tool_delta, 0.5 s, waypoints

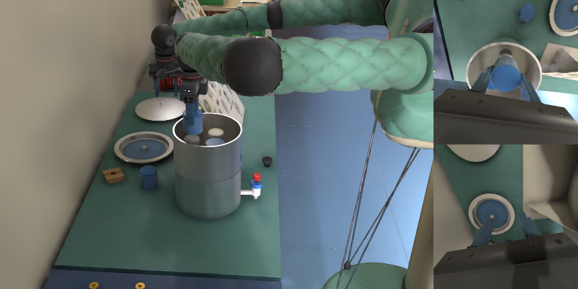R -178 856 1772, 0 100 0, 100 0 1, 57. L -69 756 1414, 1 100 0, 16 0 99, 57. Base. Camera 1058, 0 52 86, 100 0 0

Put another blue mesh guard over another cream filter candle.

R500499500500500500500 L504499554500501500490 B500500500
